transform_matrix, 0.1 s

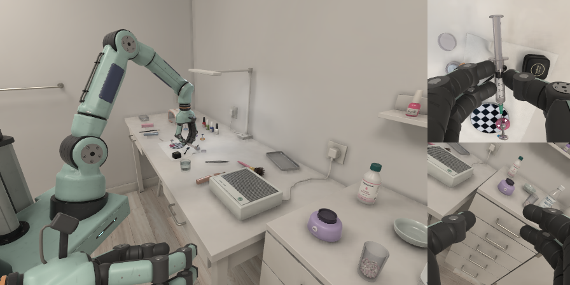R 539 -86 978, 58 76 -30, 79 -44 42, 60, tips 0 -42 177, 15 40 178, -15 40 178. L 222 721 828, 0 0 -100, -47 -88 0, 7, tips 0 16 176, 15 -13 178, -15 -14 178. Camera 673 -307 1273, -26 89 -38, 96 28 0
right matrix: -0.186 0.795 0.578 0.539 0.482 -0.438 0.759 -0.086 0.856 0.420 -0.302 0.978; gripper: 0.060; thumb: 0.000 -0.042 0.177; index: 0.015 0.040 0.178; middle: -0.015 0.040 0.178
left matrix: 0.881 -0.473 0.000 0.222 -0.473 -0.881 0.000 0.721 0.000 0.000 -1.000 0.828; gripper: 0.007; thumb: 0.000 0.016 0.176; index: 0.015 -0.013 0.178; middle: -0.015 -0.014 0.178

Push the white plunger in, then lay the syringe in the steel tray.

right matrix: -0.190 0.810 0.554 0.545 0.498 -0.407 0.766 -0.065 0.846 0.422 -0.326 0.979; gripper: 0.052; thumb: 0.000 -0.037 0.177; index: 0.015 0.035 0.178; middle: -0.015 0.035 0.178
left matrix: 0.876 -0.481 0.024 0.225 -0.481 -0.877 -0.010 0.713 0.026 -0.002 -1.000 0.831; gripper: 0.000; thumb: 0.000 -0.007 0.165; index: 0.015 0.006 0.170; middle: -0.015 0.005 0.170
